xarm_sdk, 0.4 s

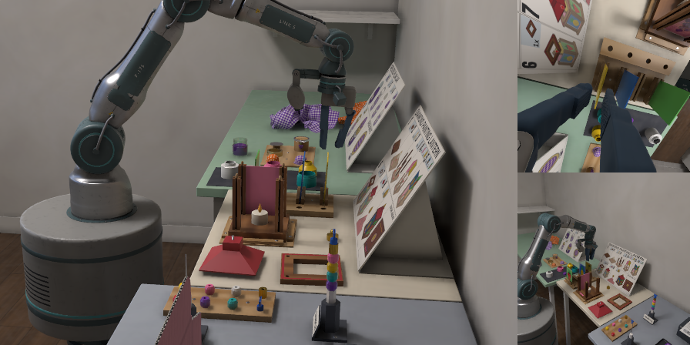R 476 -351 155, -4 4 -100, -62 78 5, 20. Base. Camera -904 -1454 637, 68 66 -30, 70 -71 1
arm.set_servo_cartesian([475.9, -350.8, 154.7, 177.1, -0.3, -141.5])
arm.set_gripper_position(191)
base.move(0.0, 0.0, 0.0)

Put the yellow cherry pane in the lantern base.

arm.set_servo_cartesian([475.4, -352.9, 116.4, 177.8, 0.4, -141.8])
base.move(-0.1, 0.2, 0.0)
